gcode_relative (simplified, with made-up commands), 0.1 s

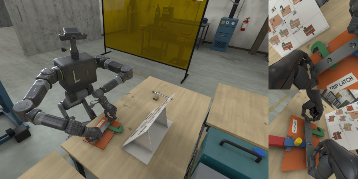R 540 -207 33, 0 -1 -100, 17 99 0, 5, tips 18 32 106, 19 60 108, 7 44 63, -10 42 56, -22 42 51. L 469 -21 33, 0 0 -100, -94 -35 0, 5, tips 17 -33 106, 18 -60 108, 7 -45 63, -10 -42 56, -22 -41 51. Base. Camera 1084 -479 818, -55 63 -56, 73 69 6

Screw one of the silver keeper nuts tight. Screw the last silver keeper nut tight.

T1 G91 G1 X-0.3 Y-0.6 Z0.0 A-0.1 B0.0 C-8.9 S0.0
T2 G91 G1 X0.0 Y0.0 Z0.0 A0.0 B0.0 C-8.9 S0.0
